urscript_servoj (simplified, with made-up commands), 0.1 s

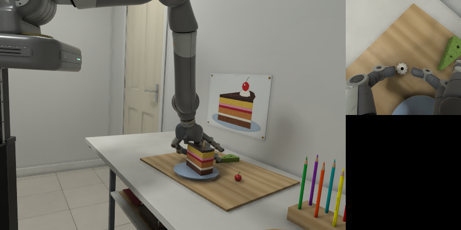R joints -2 73 24 97 -18 -7 48, 588 320 37, 22 45 -86, 93 -36 5, 35, tips 0 -30 158, 30 124 157, 0 28 160, -30 125 157. Torso joints 942. Base. Camera 403 -747 365, 8 99 -15, 100 -8 6
servoj([-0.0323, 1.2810, 0.4252, 1.6980, -0.3126, -0.1274, 0.8391])
rq_move(196)
set_thumb([0.000, -0.030, 0.158])
set_index([0.030, 0.124, 0.157])
set_middle([0.000, 0.028, 0.160])
set_ring([-0.030, 0.125, 0.157])
set_torso([0.942])
set_base([0.000, 0.000, 0.0000])

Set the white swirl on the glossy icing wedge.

servoj([-0.0346, 1.3101, 0.4234, 1.6758, -0.3147, -0.1321, 0.8344])
rq_move(195)
set_index([0.030, 0.125, 0.157])
set_base([0.000, 0.000, 0.0001])
